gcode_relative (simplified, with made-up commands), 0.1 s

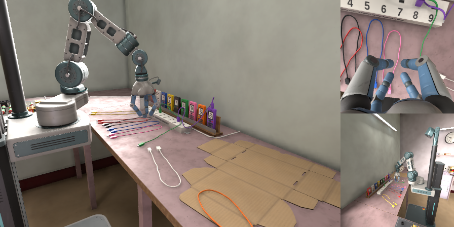R 438 -1 100, 8 1 -100, -59 -81 -6, 31, tips 0 -25 157, 25 0 157, 0 25 158, -25 0 158. Base. Camera -41 -921 416, 54 79 -30, 83 -56 1

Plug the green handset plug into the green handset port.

G91 G1 X-11.6 Y-16.4 Z-4.1 A-0.5 B3.8 C0.9 S30.7
